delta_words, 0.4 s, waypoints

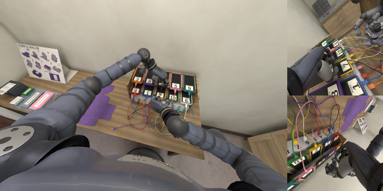R 103 464 305, 34 26 90, -88 42 21, 6, tips 18 32 107, 18 62 108, 6 44 74, -10 40 66, -21 39 60. L 105 485 421, 4 100 -7, -97 6 23, 13, tips 17 -27 107, 17 -67 108, 6 -44 74, -10 -40 66, -21 -39 59. Base. Head 14 55. Camera 691, 0 82 57, 100 0 0

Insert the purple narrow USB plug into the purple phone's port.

R right 0t500500500i500500500m500500500r500500501l500500500 L left 28 near 114 tipaway 0 open 1t500501500i500500500m500500500l500500500 E501500
